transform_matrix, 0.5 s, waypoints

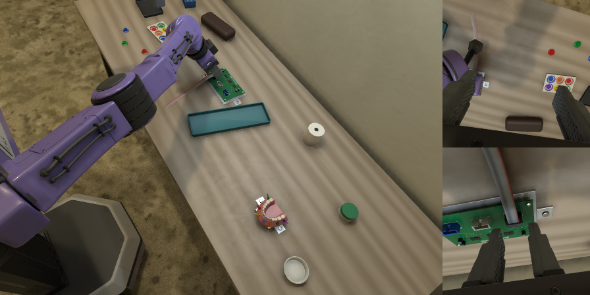R 703 55 45, 53 -4 -85, 7 100 -1, 31. L 560 175 286, 0 0 -100, 0 100 0, 94. Camera 255 -501 728, 36 38 -85, 81 -58 9
right matrix: -0.845 0.069 0.529 0.703 0.056 0.998 -0.041 0.055 -0.531 -0.005 -0.847 0.045; gripper: 0.031
left matrix: -1.000 0.001 0.001 0.560 0.001 1.000 0.000 0.175 -0.001 0.000 -1.000 0.286; gripper: 0.094

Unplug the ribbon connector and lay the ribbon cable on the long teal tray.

right matrix: -0.844 0.069 0.531 0.703 0.060 0.998 -0.033 0.056 -0.533 0.004 -0.846 0.042; gripper: 0.000
left matrix: -1.000 0.000 0.001 0.560 0.000 1.000 0.000 0.176 -0.001 0.000 -1.000 0.286
